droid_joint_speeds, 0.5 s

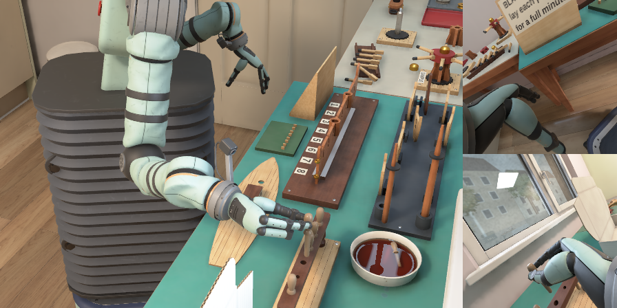R joints 1 9 76 114 69 -50 56, 286 -671 160, 98 -7 -19, -5 -99 12, 2, tips 12 28 105, 14 49 106, 6 37 57. L joints -7 12 -21 142 43 -115 61, 292 143 -20, -23 -13 -96, -97 9 22, 81, tips 13 10 103, 18 -89 104, 3 -90 105. Torso joints 176. Base. Camera 116 -1398 764, 7 84 -54, 100 -9 -1

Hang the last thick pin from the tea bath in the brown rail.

[0.07, -0.05, 0.05, 0.06, -0.16, -0.08, 0.24, 1.00, 0.000, 0.000, 0.000, 0.000, 0.000, 0.000, 0.000, 0.000, 0.000, 0.00, 0.00, 0.00, 0.00, 0.00, 0.00, 0.00, 0.00, 0.000, 0.000, 0.000, 0.000, 0.000, 0.000, 0.000, 0.000, 0.000, 0.000, 0.000, 0.000, 0.000]
